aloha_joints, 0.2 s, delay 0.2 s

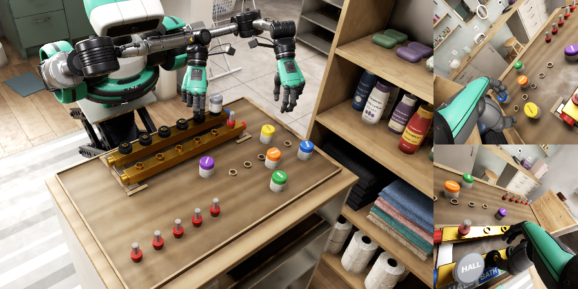R joints 140 -5 -93 94 97 -108 132, 413 108 977, 0 0 -100, 78 -63 0, 40, tips 15 20 124, 24 75 125, 6 75 125, -10 40 66, -21 39 59. L joints 136 70 -97 98 97 -73 11, 574 308 1023, 0 -1 -100, -94 33 0, 47, tips 15 -16 124, 24 -78 125, 6 -78 125, -10 -40 66, -21 -39 59. Torso joints 131. Base. Camera 1216 -487 1707, -57 49 -66, 60 80 6
[2.381, 1.223, -1.691, 1.717, 1.699, -1.275, 0.186, 0.49, 0.015, -0.016, 0.124, 0.024, -0.078, 0.125, 0.006, -0.078, 0.125, -0.010, -0.040, 0.066, -0.021, -0.039, 0.059, 2.449, -0.082, -1.629, 1.648, 1.690, -1.883, 2.312, 0.41, 0.015, 0.020, 0.124, 0.024, 0.075, 0.125, 0.006, 0.075, 0.125, -0.010, 0.040, 0.066, -0.021, 0.039, 0.059, 0.131, 0.000, 0.000, 0.000]

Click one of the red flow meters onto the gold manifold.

[2.379, 1.223, -1.693, 1.716, 1.699, -1.273, 0.185, 0.50, 0.016, -0.015, 0.124, 0.024, -0.079, 0.125, 0.006, -0.078, 0.125, -0.010, -0.040, 0.066, -0.021, -0.039, 0.060, 2.474, 0.228, -1.706, 1.778, 1.549, -1.660, 1.865, 0.44, 0.015, 0.018, 0.124, 0.024, 0.075, 0.125, 0.006, 0.076, 0.125, -0.010, 0.040, 0.066, -0.021, 0.039, 0.059, 0.132, 0.000, 0.000, 0.000]
